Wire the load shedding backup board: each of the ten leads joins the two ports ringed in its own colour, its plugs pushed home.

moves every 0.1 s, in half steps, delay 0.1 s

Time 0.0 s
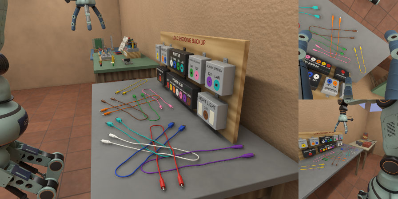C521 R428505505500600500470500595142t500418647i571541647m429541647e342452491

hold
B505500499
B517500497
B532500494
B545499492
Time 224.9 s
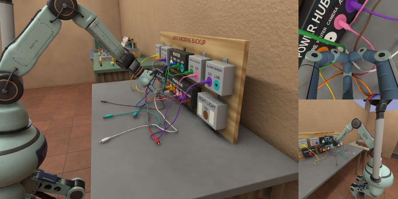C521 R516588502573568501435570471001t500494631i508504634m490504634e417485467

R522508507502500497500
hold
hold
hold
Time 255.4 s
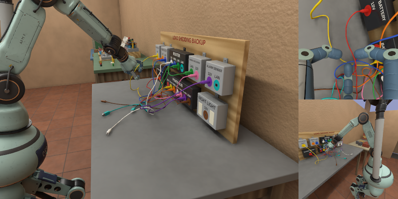C521 R480573538541574554587486453026t500479633i518510633m482510633e401472461

R494492478502520497500
R493496465500530497500
R498504459497536498500
R509514457492542501500
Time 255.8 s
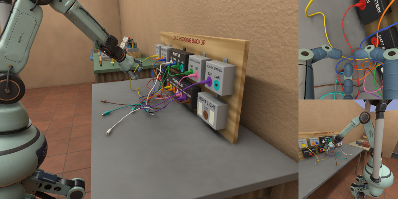C521 R480572534549573548580485441026t500479633i518510633m482510633e398470459

R519524454488548506500
R523532452484552511500
R525532456485550514500
R526524462485546516500
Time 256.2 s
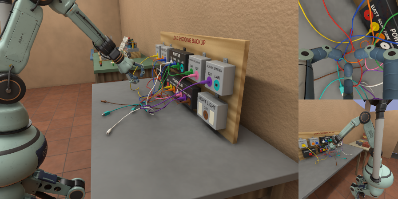C521 R483576523559577523556482419026t500479633i518510633m482510633e398471461

R525518466486542515500
R526520472488536513500
R528526476489530512500
R526532485491518508500
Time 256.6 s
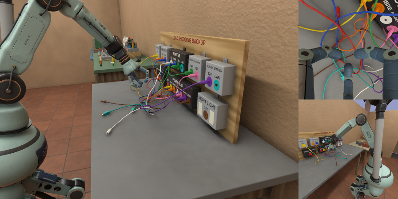C521 R489581514553585497531478408026t500479633i518510633m482510633e405476467

R522534491495508504500
R512522497499504502500
hold
hold
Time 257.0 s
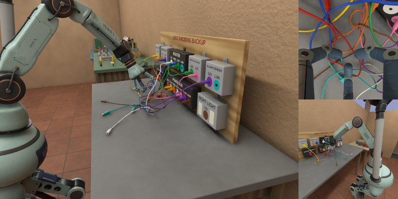C521 R493588512548587489523475406026t500479633i518510633m482510633e410481471

R508516499
R518534496
R524540495500498497500
R521538496
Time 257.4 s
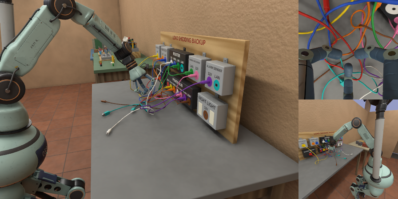C521 R496593511549587489523475406026t500479633i518510633m482510633e414485473

R515526496
R508516499
R503506500
R501502498
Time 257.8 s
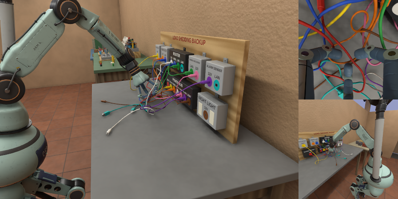C521 R498598511549586489524475406026t500479633i518510633m482511633e416487474

hold
hold
Rt500505500i495497500m505497500
hold
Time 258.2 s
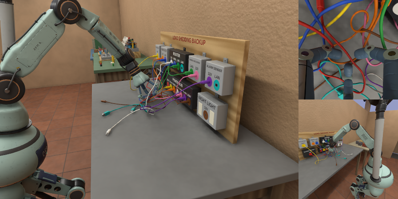C521 R498598510550586489524475406026t500479633i518510633m482511633e416487474

Rt500505500
Rt500504500i495497499m505497499
Rt500504500i495497500m505497500
Rt500504500i495498500m505497500
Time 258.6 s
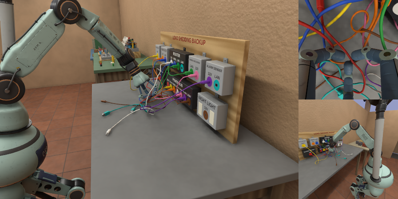C521 R498598510550586489524475406011t500486633i512506633m489507633e416487474

Rt500504500i496498500m504497500
Rt500505500i495497500m505497500
Rt500505499i495497499m505497499
Rt500506499i494497499m506497499
